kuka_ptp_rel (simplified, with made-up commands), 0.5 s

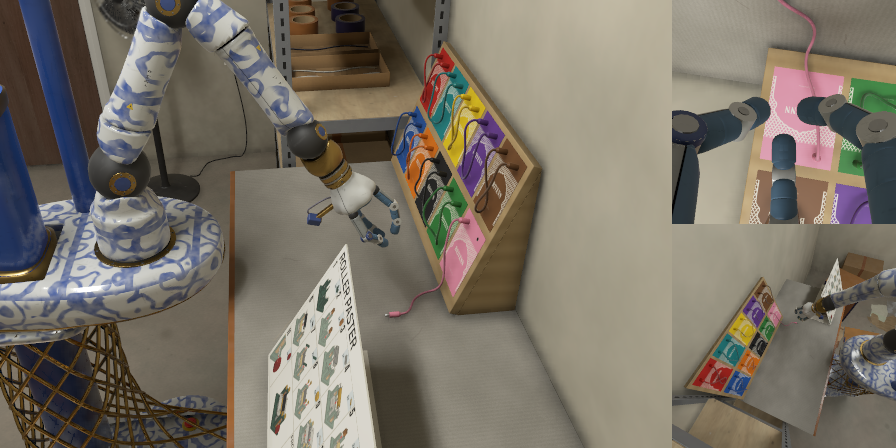R joints -13 19 -22 127 -69 -3 0, 554 -73 186, 57 -13 -81, 40 91 14, 22, tips 0 -19 147, 17 9 147, -16 9 147. Torso joints 585. Base. Camera 331 -1135 963, 10 81 -57, 99 -12 -1

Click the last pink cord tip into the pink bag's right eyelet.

PTP_REL {A1 22.70, A2 11.59, A3 30.70, A4 -18.45, A5 24.47, A6 32.80, A7 -8.48}
GRIP(22.5)
